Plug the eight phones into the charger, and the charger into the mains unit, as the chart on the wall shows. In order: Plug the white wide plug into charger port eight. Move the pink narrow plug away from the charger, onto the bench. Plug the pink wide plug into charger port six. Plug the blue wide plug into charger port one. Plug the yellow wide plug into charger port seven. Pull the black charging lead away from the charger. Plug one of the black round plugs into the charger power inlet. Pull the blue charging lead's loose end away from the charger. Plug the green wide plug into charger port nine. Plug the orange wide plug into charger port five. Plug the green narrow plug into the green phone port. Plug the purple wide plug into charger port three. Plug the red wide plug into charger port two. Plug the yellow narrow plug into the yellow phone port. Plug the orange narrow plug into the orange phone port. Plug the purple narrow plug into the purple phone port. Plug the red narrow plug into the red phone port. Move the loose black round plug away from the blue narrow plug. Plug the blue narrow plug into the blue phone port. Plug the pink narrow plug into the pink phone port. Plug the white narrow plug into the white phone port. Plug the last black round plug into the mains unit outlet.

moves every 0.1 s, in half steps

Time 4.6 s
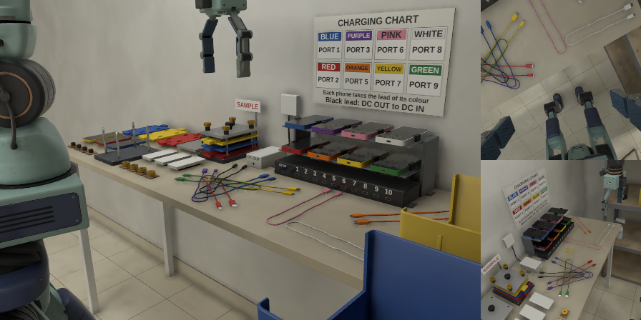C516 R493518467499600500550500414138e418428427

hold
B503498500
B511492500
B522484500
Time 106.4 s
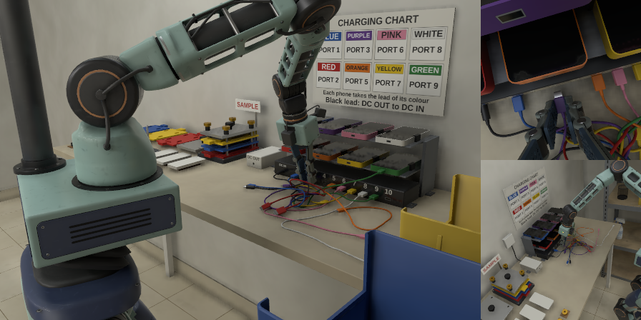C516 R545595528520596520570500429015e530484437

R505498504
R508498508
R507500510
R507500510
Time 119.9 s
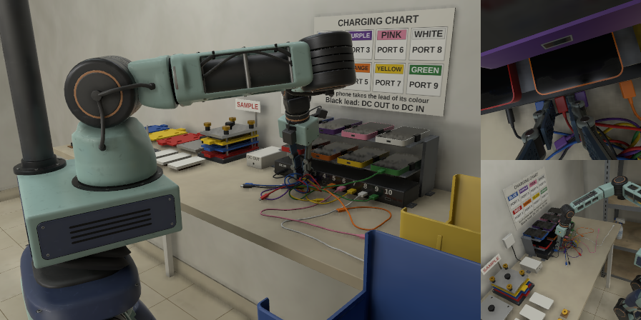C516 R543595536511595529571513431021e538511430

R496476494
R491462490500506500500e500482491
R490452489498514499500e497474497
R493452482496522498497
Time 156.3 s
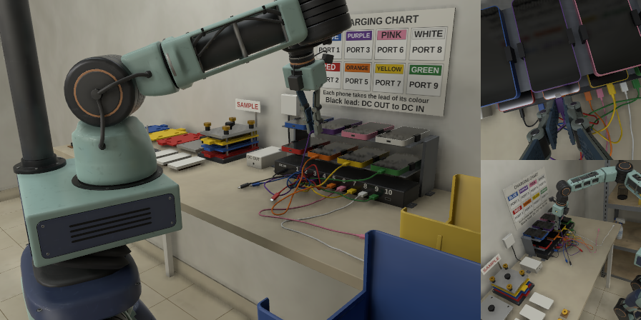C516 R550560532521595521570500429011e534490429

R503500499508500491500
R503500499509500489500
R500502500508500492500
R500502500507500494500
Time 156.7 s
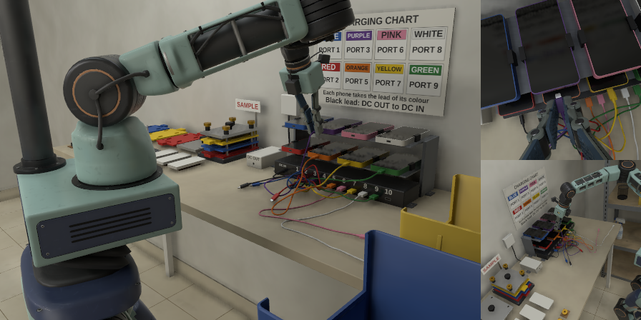C516 R550561532528592527570500429011e534489425

R503500503e503508493
R505500504
R507500505
R507500505
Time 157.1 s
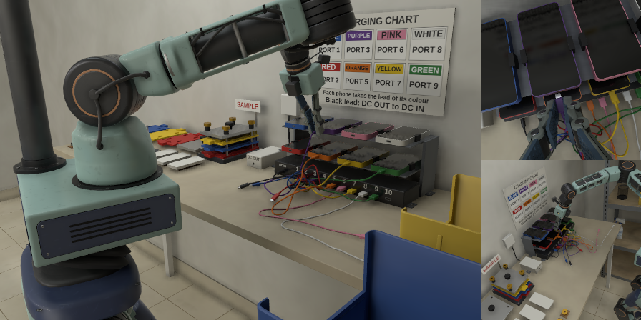C516 R551561533529591529570500429011e534490425

R508498508
R510498511
R512498512
R513498515
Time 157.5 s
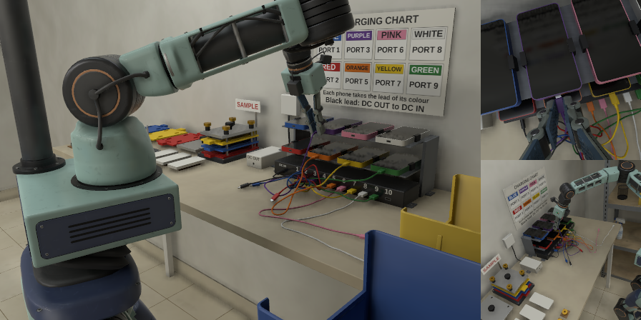C516 R552561533528592528570500429011e534491426

R513498515
hold
R508498508
R501498503
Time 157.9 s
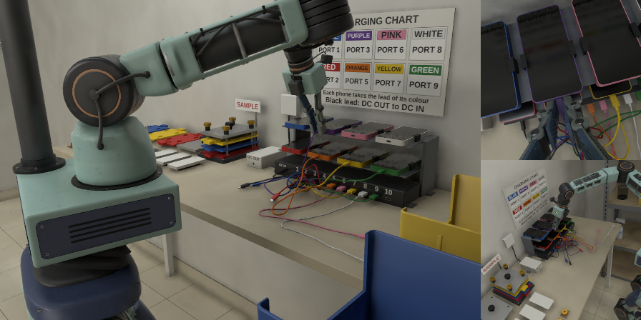C516 R553561534528592528570500429011e534491427

R498498499
R496498498
hold
hold
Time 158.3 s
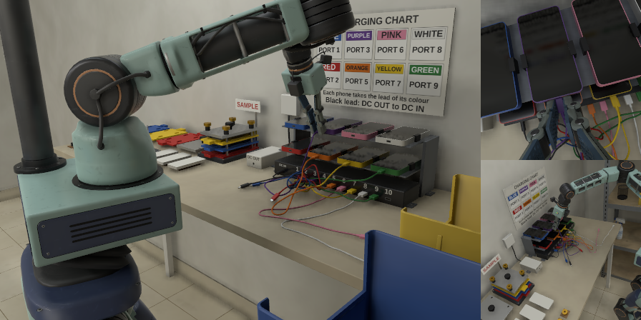C516 R553561534529591529570500429011e534490426

hold
R496498498500500500510
R496498498500500500507
hold
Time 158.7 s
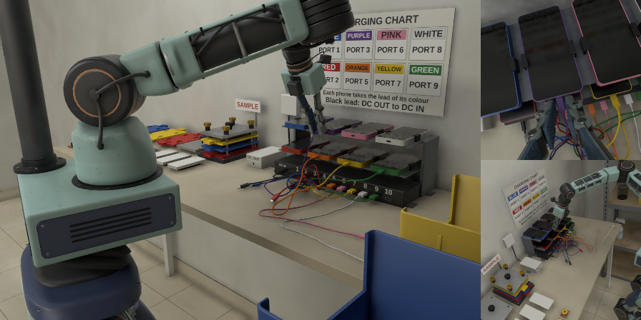C516 R552561534529591529570500429016e534490426

hold
hold
R497490497
R492476492
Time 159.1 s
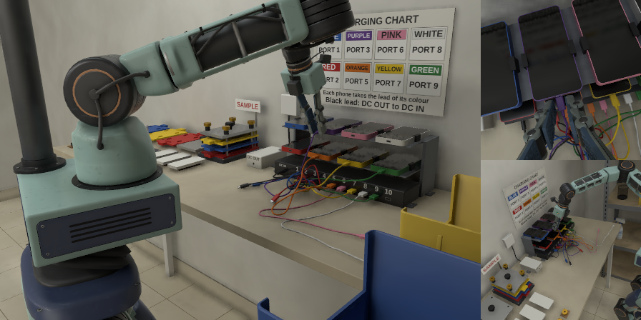C516 R552560534529591529570500429018e534490426

R486474487500488500500e499494482
R479482482497472501500e504506471
R477492479495456502500e505514463
R469500476492440503500e508524458
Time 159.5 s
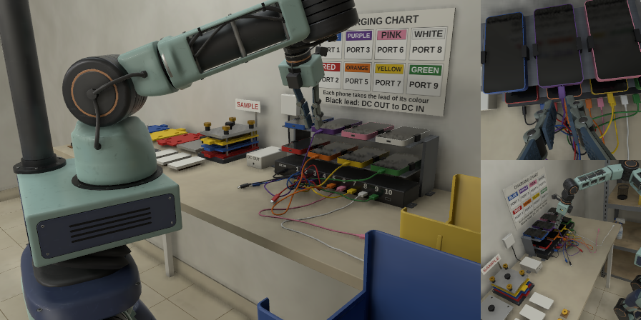C516 R548556530525592531580499440018e534490419

R464506473490430502500e510534463
R465508471490428502500e508532471
R466508474492428503500e507530479
R467506475492428503500e507532490
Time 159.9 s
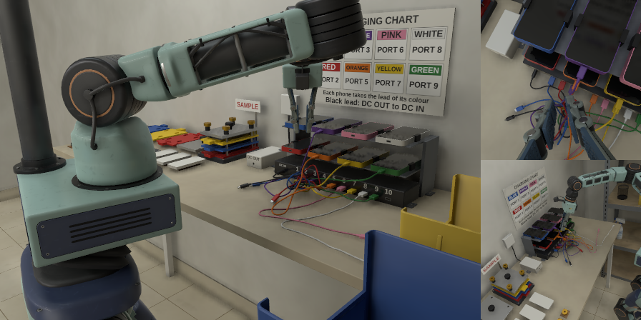C516 R540557524503594533600498495018e536496413

R468508473490428502500e507534499
R467510475491428500500e507528510
R466522472492428499500e506526511
R467536470491428496500e505528513
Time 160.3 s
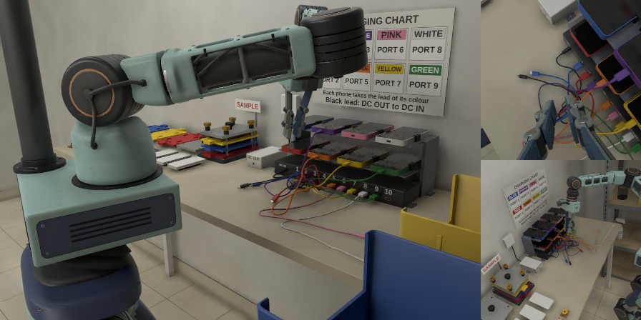C516 R532560518486596525587500549018e538503413

R473540473492430494500e504526515
R477536477494430493500e504522517
R479534478497428492500e503518519
R482536477495428491500e502516521
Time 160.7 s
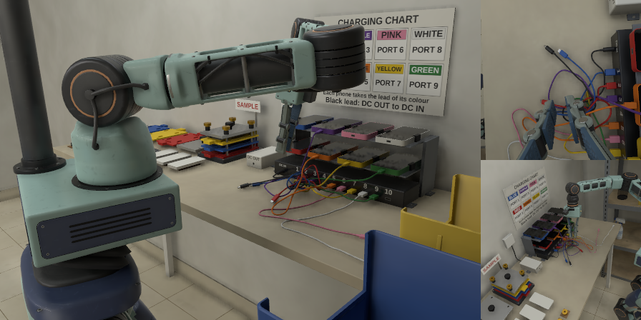C516 R528567513482597513555499584018e539509416

R483536479495430491500e502518521
R483538479497430492500e502518516
R487542481499428493500e501518512
R490546483501428492500e501522507
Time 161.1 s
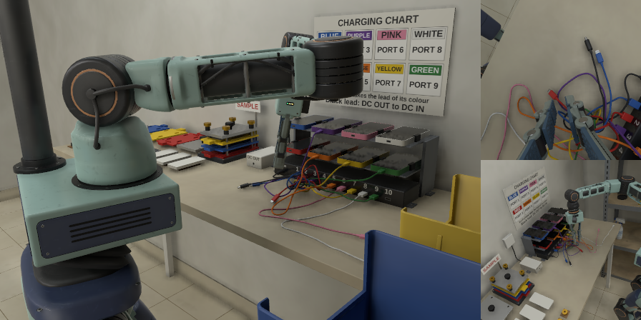C516 R524577507485599500496499600018e539513419

R491546485501432492500e501522503
R493544486501436492500e500516504
R495534491501448494500e500512504
R498522495502466496500e500506500
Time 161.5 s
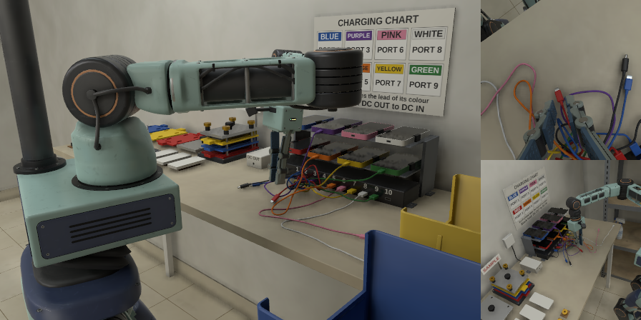C516 R522586505491600496451500587018e539517420

R499510497501482498500e500502500
Re501506498
hold
R500502500
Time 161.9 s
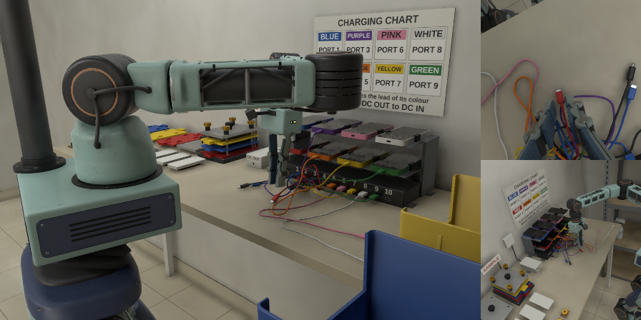C516 R522587504492600495444499583018e539517420

hold
hold
R498502499502500495500
R496504498507500490500
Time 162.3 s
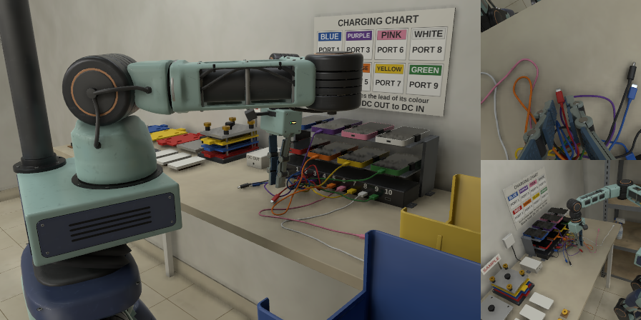C516 R522588504494600496445500583018e539517420

R497508497511502485500
R496512494513502480500
R494512493515502476500
R493512495515502476500
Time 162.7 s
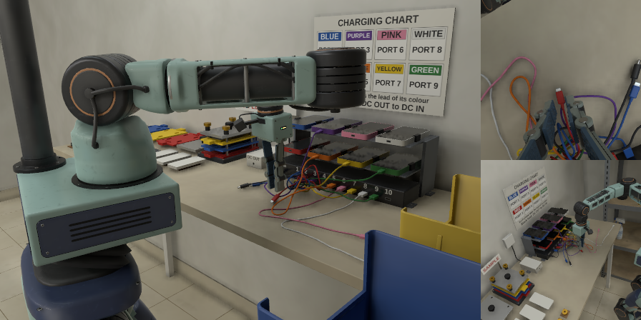C516 R521590503509599505446500584018e539516415

R495514498513502481500e499506487
R496514498509500489500
R500520500
R500522500
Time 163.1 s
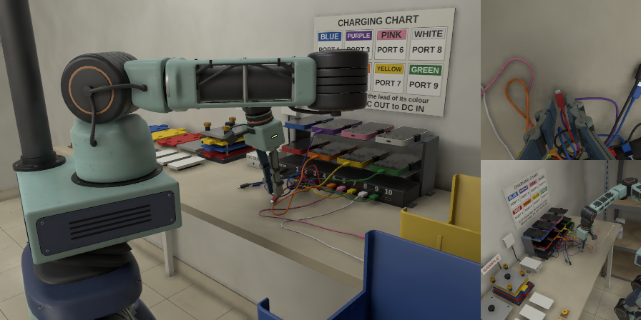C516 R520593503519597512446500584018e539517412

R499516502
hold
hold
R503498499500500500482
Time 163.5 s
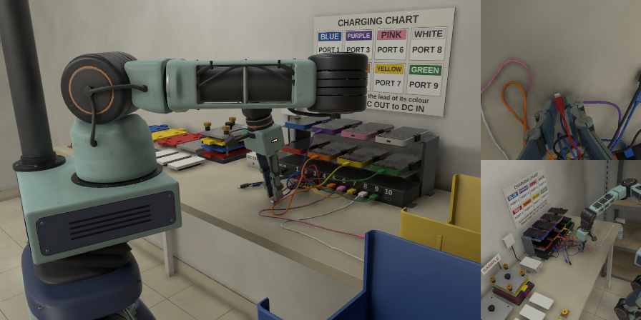C516 R520596503518598512446499584018e539518413

hold
R500500500
hold
hold
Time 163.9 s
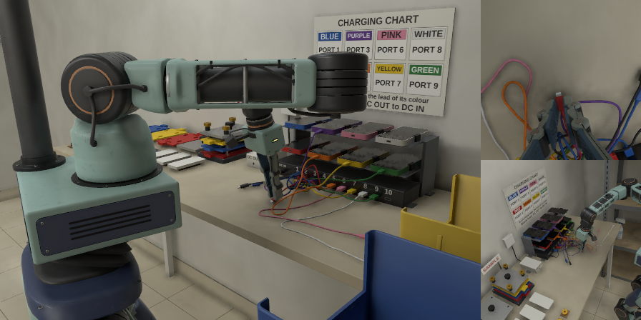C516 R520595503518598512446499584011e539518412

hold
hold
hold
R499486506
R500472511500504500500
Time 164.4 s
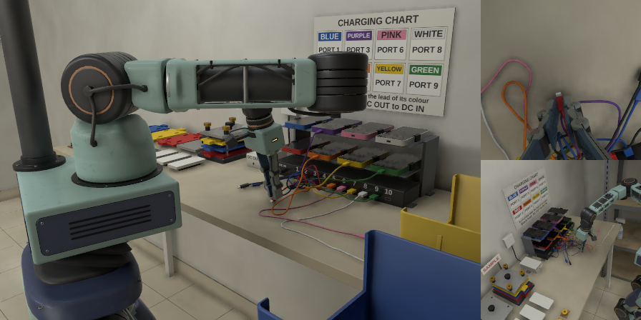C516 R520594503518598512446499584011e539517413

R496474514498526505500e501494529
R495480515498552510500
R495478522497566512500
R494470528497568512500e498500554
